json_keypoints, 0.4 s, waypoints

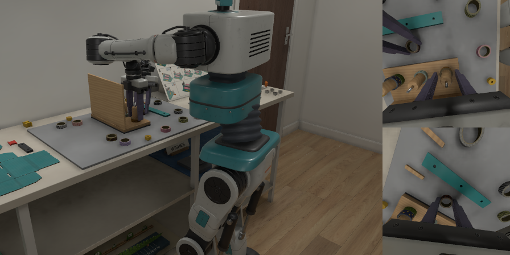R 538 -120 827, -9 30 -95, -95 -30 0, 41. L 466 2 854, 0 0 -100, -98 22 0, 56. Base. Camera -456 1039 1359, 49 -79 -38, -85 -53 2
{"right": {"points": [549.0, -155.7, 940.6, 566.6, -111.1, 826.5, 508.8, -129.4, 826.5]}, "left": {"points": [465.6, 2.2, 974.1, 428.6, 10.4, 854.1, 502.4, -6.1, 854.0]}, "base": [0.0, 0.0, 0.000]}

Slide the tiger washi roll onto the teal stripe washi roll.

{"right": {"points": [548.7, -153.7, 955.0, 564.5, -109.7, 840.9, 510.8, -126.7, 840.8]}, "left": {"points": [466.2, 3.1, 1056.0, 429.0, 11.3, 936.0, 502.9, -5.2, 935.9]}, "base": [-0.2, 0.0, 0.000]}
